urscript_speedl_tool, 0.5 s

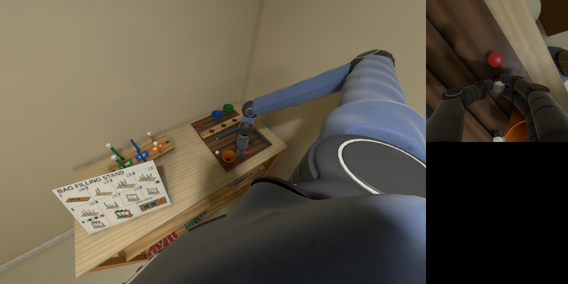R 181 835 538, 0 100 0, -10 0 -100, 13, tips 0 -18 176, 15 15 177, -15 20 178. Base. Head -31 53. Camera 869, 0 80 60, 100 0 0

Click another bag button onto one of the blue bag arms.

speedl(in_tool([-0.086, -0.038, -0.188, 0.00, 0.01, -0.18]), a=5)
rq_move(255)
set_thumb([0.000, 0.009, -0.005])
set_index([0.000, -0.009, -0.004])
set_middle([0.000, -0.008, -0.004])
set_base([0.000, 0.000, 0.000])
set_head([0.00, 0.00])
